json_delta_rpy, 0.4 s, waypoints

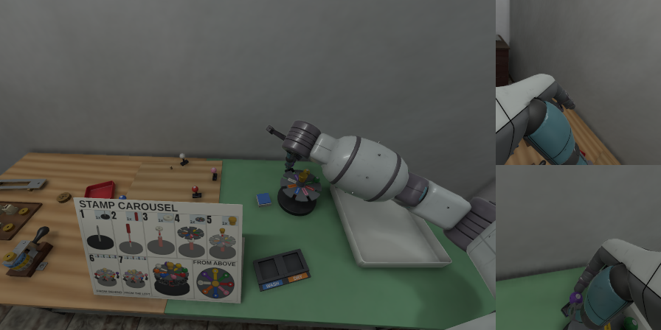R 691 -314 127, 18 11 -98, 56 -83 1, 10, tips 21 36 153, 24 76 155, 9 56 78. L 537 505 559, 54 -55 -64, -69 -72 5, 83, tips 21 14 152, 22 -126 154, 8 -54 93. Base. Head -13 45. Camera 178 -18 677, 69 -16 -71, -22 -97 0

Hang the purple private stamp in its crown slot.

{"right": {"position": {"x": -20.6, "y": -2.9, "z": 0.1}, "rotation": {"roll": 1.1, "pitch": 1.1, "yaw": -3.4}, "grip": 0.00, "thumb": {"thumb_x": 1.3, "thumb_y": 10.7, "thumb_z": -2.7}, "index": {"index_x": 1.2, "index_y": -9.9, "index_z": -2.8}, "middle": {"middle_x": 0.0, "middle_y": 0.0, "middle_z": -0.1}}, "left": {"position": {"x": -0.3, "y": -0.3, "z": 0.2}, "rotation": {"roll": 0.2, "pitch": 0.1, "yaw": 0.2}, "thumb": {"thumb_x": -0.1, "thumb_y": -0.2, "thumb_z": 0.1}, "index": {"index_x": -0.2, "index_y": -4.0, "index_z": -1.5}, "middle": {"middle_x": 0.0, "middle_y": 0.0, "middle_z": -0.1}}, "base": {"forward": -0.3, "left": 0.2, "turn_left": 0.0}}
